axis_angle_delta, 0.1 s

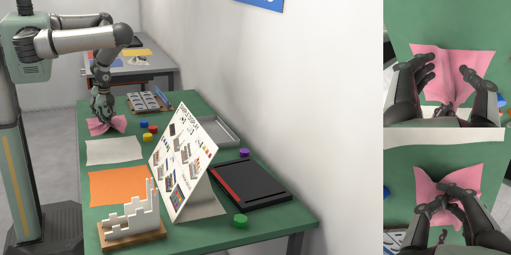R 345 -52 875, 0 0 -100, -100 2 0, 0, tips 0 1 142, 23 -9 141, 0 17 147, -23 -6 142. L 333 97 870, 0 -1 -100, 100 -1 0, 50, tips 0 34 145, 23 -32 147, 0 -33 147, -23 -32 147. Base. Camera 243 -1746 1617, 28 86 -43, 95 -30 1

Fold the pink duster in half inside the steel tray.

right position: 0.0 0.0 0.0; thumb: 0.0 1.5 -1.0; index: 0.0 0.1 0.0; middle: 0.0 -1.5 -0.5; ring: 0.0 0.0 -0.1
left position: -0.5 -0.4 -0.4; rotation: 0.55 -0.84 0.01 0.2; gripper: 5.1; thumb: 0.0 0.1 0.0; index: 0.0 0.0 0.0; middle: 0.0 0.0 0.0; ring: 0.0 0.0 0.0
base: 0.0 0.0 0.0
